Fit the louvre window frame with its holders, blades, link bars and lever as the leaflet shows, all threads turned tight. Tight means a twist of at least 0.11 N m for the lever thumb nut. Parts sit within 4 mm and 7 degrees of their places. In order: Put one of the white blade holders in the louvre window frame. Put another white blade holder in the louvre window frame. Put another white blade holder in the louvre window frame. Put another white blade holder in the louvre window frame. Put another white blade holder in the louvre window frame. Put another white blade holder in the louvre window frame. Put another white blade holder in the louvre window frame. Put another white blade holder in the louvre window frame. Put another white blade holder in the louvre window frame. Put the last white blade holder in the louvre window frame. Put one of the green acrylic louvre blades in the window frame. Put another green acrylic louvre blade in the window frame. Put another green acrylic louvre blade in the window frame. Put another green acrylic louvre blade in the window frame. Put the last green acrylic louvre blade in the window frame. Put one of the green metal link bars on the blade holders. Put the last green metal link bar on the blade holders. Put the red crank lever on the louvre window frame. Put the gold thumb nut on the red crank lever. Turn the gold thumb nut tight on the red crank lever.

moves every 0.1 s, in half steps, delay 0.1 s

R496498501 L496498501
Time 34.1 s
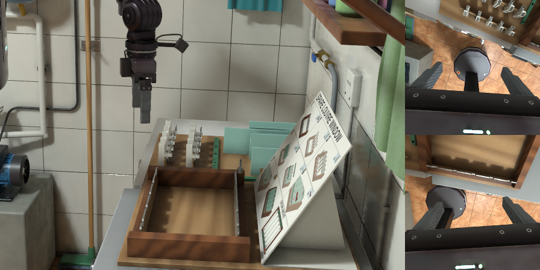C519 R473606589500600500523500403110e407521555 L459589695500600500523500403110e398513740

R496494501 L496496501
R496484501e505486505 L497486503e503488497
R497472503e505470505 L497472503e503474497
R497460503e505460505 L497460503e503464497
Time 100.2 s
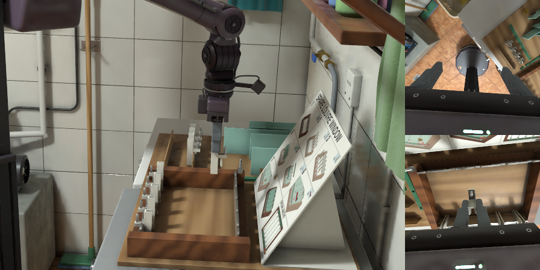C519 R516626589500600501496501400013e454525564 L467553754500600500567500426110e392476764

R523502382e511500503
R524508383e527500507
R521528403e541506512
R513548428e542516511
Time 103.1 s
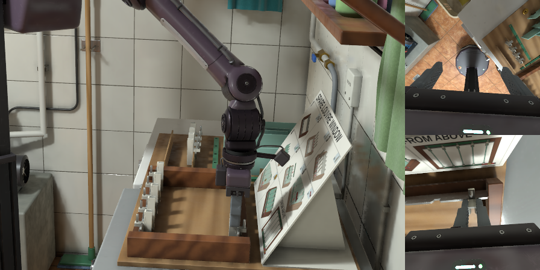C519 R525652552499600500496500400013e471531571 L467553754500600500567500426110e392477764

hold
hold
hold
R497494503
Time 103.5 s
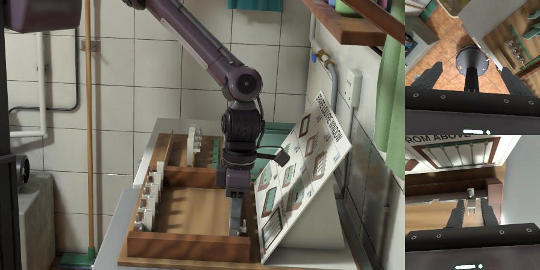C519 R525652552499600500496500400030e471531571 L468553754500600500567500426110e392477764

R497482503
R495466505
R491446521
R486434547
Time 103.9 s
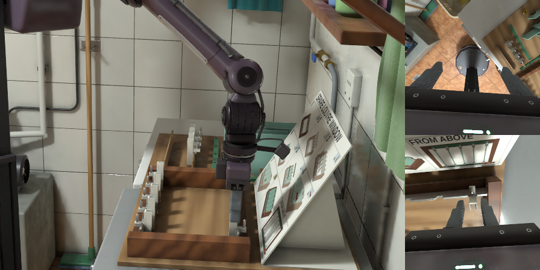C519 R524647553499600500496500400030e469530569 L468553754500600500567500426110e392477764

R479448582e456490485
R473474613e470504488
R473490628
R474496630500500500500
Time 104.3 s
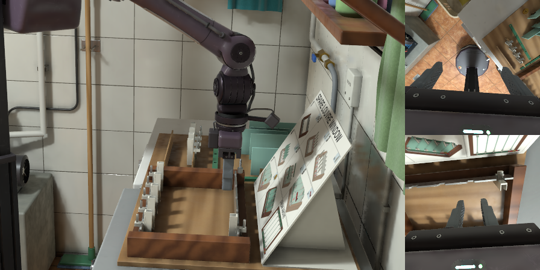C519 R520638573499600500496500400030e459528565 L467552754500600500567500426110e392477764

R473500628
R472500626
R471498626e537514515
R471496626
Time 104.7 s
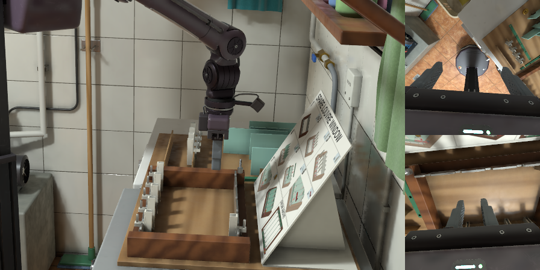C519 R515638601499600500496500400030e462528566 L468553754500600500567500426110e392477764

R471498626
R471498626
R471498628
R471498628501500498500
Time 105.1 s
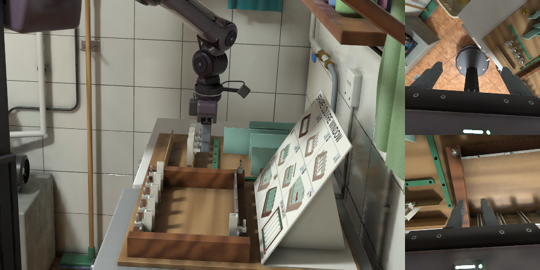C519 R509638629499600500496500400030e475530573 L467552754500600500567500426110e392477764

R471498626
R472498618
R479498581
R488500541
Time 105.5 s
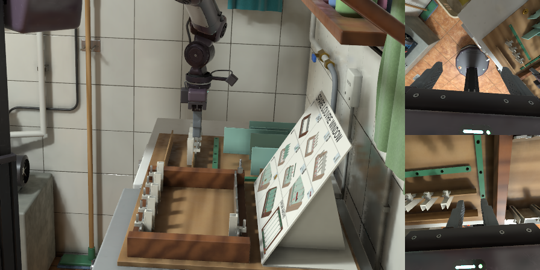C519 R504638656500600500496500400030e495531590 L468553754500600500567500426110e392477764

R493500521
R495500518e512508520
R494500522e507526519
R492500525e503538512
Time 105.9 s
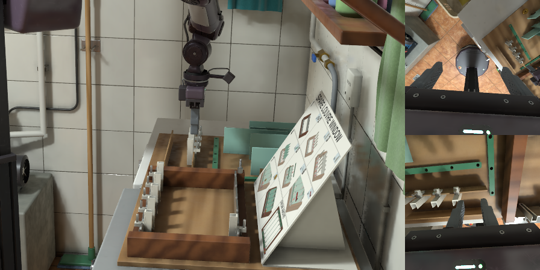C519 R503638661500600500496500400030e499532596 L467552754500600500567500426110e392476764

R492500525e498548509
R494500524e496550509
R491500521e494550508
R491506521e494552514
